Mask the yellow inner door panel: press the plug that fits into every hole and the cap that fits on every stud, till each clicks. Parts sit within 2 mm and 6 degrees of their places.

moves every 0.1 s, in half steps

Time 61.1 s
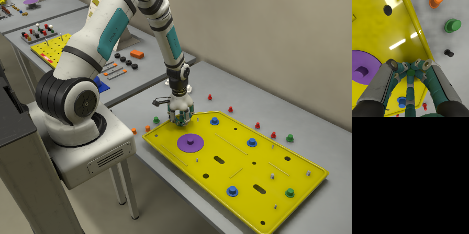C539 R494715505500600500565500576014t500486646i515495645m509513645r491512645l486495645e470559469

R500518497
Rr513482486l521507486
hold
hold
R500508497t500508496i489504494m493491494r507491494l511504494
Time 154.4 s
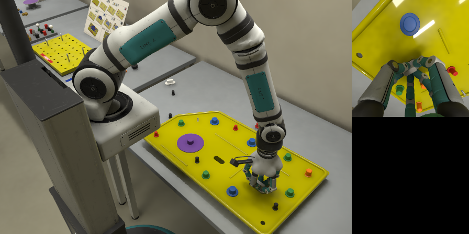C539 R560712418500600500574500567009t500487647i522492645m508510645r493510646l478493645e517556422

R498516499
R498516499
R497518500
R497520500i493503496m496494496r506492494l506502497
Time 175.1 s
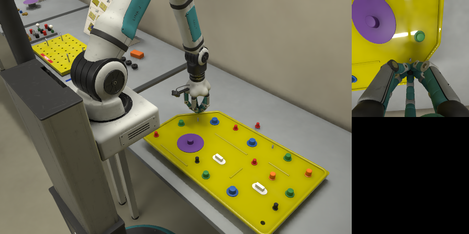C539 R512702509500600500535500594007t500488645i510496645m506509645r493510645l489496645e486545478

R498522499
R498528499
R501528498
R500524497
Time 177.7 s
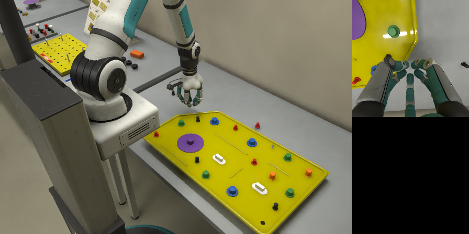C539 R504704528501600500535500594020t500481646i517494645m510515645r489514645l483494645e480551488

R458500598t500498501i503500501r499502501
R456500596m501501501
R456502596l499500500
R458506598
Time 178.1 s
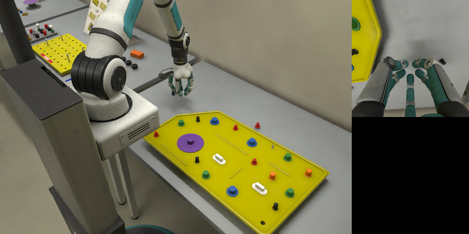C539 R495705550501600499535500593024t500480646i519494646m511516647r488516646l482494646e473557497

R458508598
R460512592
R465514580
R474512559
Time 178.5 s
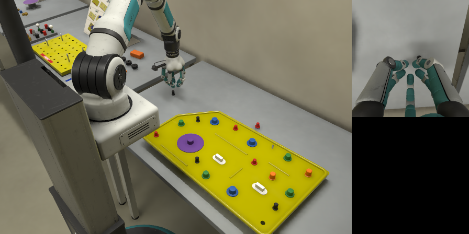C539 R486708570500600499535501594024t500480646i519494646m512516647r488516646l481494646e467568506

R483506536
R493502515
hold
R500498497
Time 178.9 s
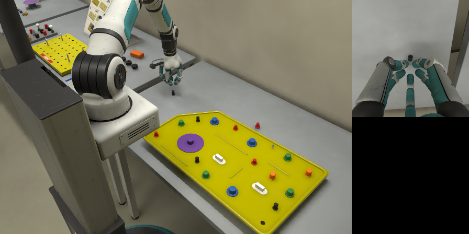C539 R484709576500600500535500594024t500480646i520494646m512516647r488516646l481494646e466572508

hold
R500500497
R500516497
R500536497
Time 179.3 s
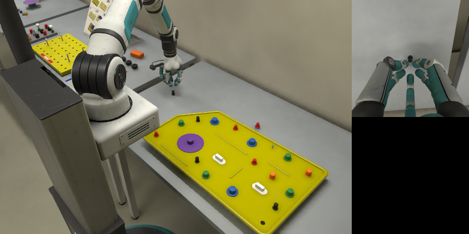C539 R484712576500600500535500594024t500480646i520494646m512516647r488516646l481494646e466573509

R500552497
R500560497t500501500i499500500m499498500r501499500l501501500
R500548497t500505500i496501500m497496500r503496500l504502500
R500530497m497496500
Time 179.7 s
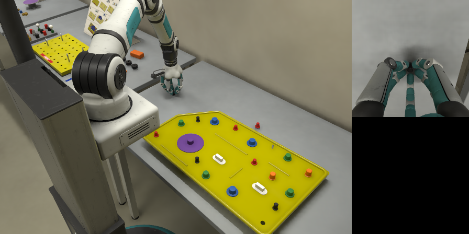C539 R484723576500600500535500594021t500481646i519494646m511515647r489515647l482494646e467582512

R500512497t500505500i496501500m497495500r503496500l505501500
Rt500505500i496501500m497496500r503496500l505501500
Ri496501500
Rt500501500i499500500m499498499r501498499l501501499
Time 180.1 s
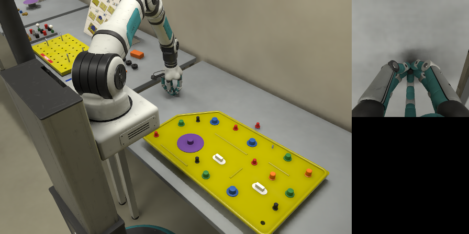C539 R484724576500600500535500594011t500487647i514496647m508511647r492511647l487496647e467583512

Rt500505496i493502495m494492494r505492494l508503495
Rt500510493i486504490m490486489r509487489l514505490
R500488497t500512492i485505490m489486488r510486489l516505489
R500468497t500513492i485506490m489485488r511485489l517505489
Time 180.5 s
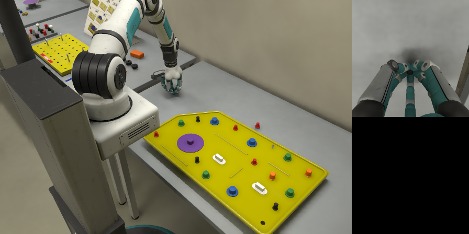C539 R484724576500600500535500594007t500488645i511496645m507509646r493509645l489496645e467583512

R502440494500502500500i485506490l517505489
R506412490500504500500m489485488r511485488
R521406475500506500500t500513492
R541424451499508502500
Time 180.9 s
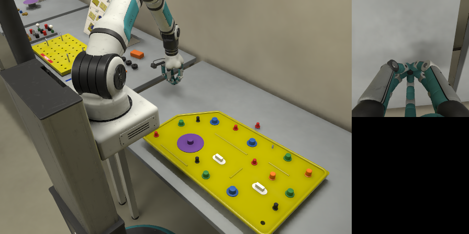C539 R486707574501600500538499593007t500488645i511496645m507509645r494509645l489496645e467569507

R558450431499510502500
R568474421500510500500t500511493i488505492m490488490r508487490l514503491
R569490417500512500500t500510495i490504494m491489492r507489492l513503493
R571498416500512500500t500509495m492490493r506490493l512502494
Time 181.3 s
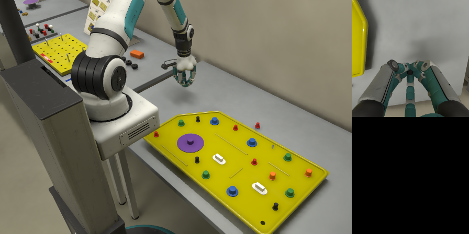C539 R502701555500600501546500589007t500487646i512496645m507509646r493509645l488496645e474559498

R572498417498512499500
R572498417498514499500i491504495l512503493
R571498416500514500500t500510494i490504494m492489492r508489492l513503492
R571498416500514500500
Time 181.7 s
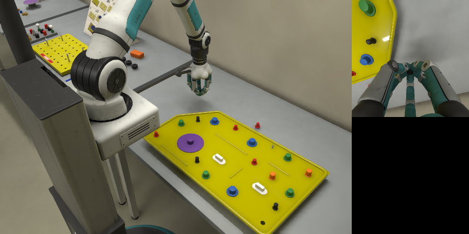C539 R518701538500600501555500584007t500487646i512496645m507509646r493509645l489496645e484555490

R572498417498514499500
R571500416498514499500t500511493i488505493m491488491r508488491l514503491
R571498416500516500500
R571498416500516500500t500512493i488505492m490487490r509487490
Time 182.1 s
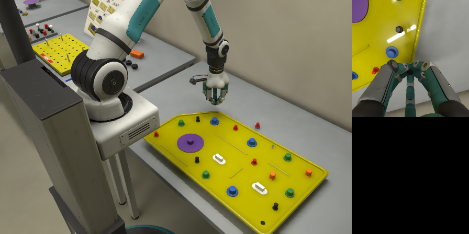C539 R533701520500600501564500577007t500488645i512496645m507509646r493509645l489496645e493553481

R572498417498514499500l515503491
R572500417498514499500i487505491m490486489r509486490l516504490
R572500417500514500500t500513492i486505491m489486488r510485489l517504489
R572498417500514500500t500514492i485505491m489485488
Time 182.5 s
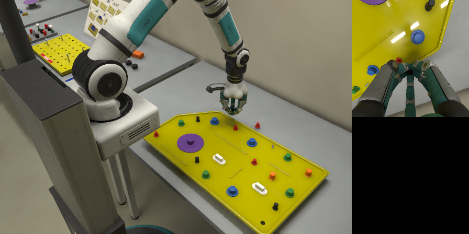C539 R547701504499600500571500570007t500488645i511496645m507509645r493509645l489496645e502553471

R571498416498514499500r510485488
R571498416498512499500
R571500416498512499500
R571500418500512500500
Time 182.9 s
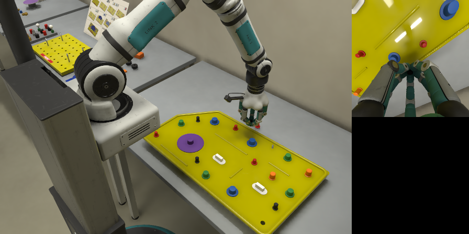C539 R565701484499600500578500562007t500488646i511495645m506509645r493509645l489496645e510555460

R570498420500510500500
R567498420498510499500
R556500430498508499500
R545498446
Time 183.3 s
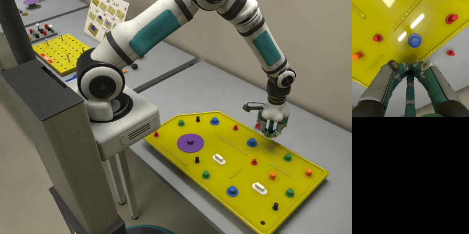C539 R577701469499600500582500558007t500488646i511495645m506509645r493509645l489496645e516559451

R527498468498504499500
R510498488t500514491i486507491r510485489l518504489
R500498497
hold
